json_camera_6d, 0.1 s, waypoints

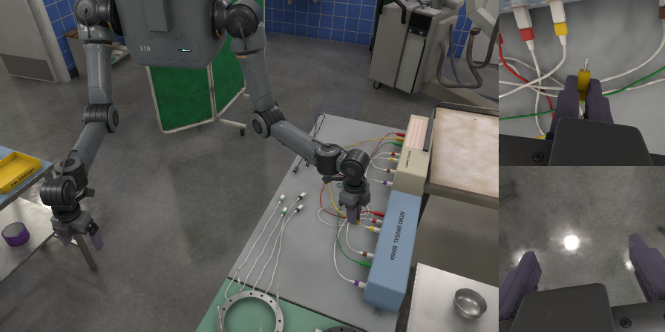R -493 229 1141, 3 76 65, -98 -10 16, 94. L 330 164 1216, 14 81 57, -69 49 -53, 11. Base. Camera 996, -3 -76 -65
{"right": {"position": [-0.493, 0.229, 1.141], "rotation": [-0.189, 0.638, -0.746, -0.981, -0.099, 0.164], "gripper": 0.094}, "left": {"position": [0.330, 0.164, 1.216], "rotation": [0.710, 0.319, -0.628, -0.691, 0.488, -0.534], "gripper": 0.011}, "base": [0.000, 0.000, 0.000]}

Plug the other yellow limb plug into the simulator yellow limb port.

{"right": {"position": [-0.493, 0.229, 1.141], "rotation": [-0.190, 0.638, -0.746, -0.981, -0.099, 0.165], "gripper": 0.094}, "left": {"position": [0.331, 0.192, 1.182], "rotation": [0.804, 0.243, -0.542, -0.577, 0.540, -0.613], "gripper": 0.000}, "base": [0.000, 0.000, 0.000]}
